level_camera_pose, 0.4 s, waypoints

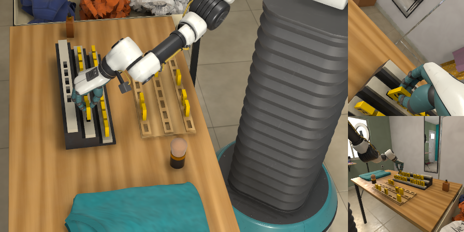R -181 1211 1230, -7 99 13, -97 -3 -25, 6, tips 15 37 124, 24 58 125, 7 58 125, -10 43 56, -22 41 51. Base. Camera 1322, 4 71 70, 100 -6 0
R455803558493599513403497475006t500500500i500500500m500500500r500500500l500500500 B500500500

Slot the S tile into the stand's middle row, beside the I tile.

R454804558493599513403496476000t501512496i499495498m499494497r500499500l501499500
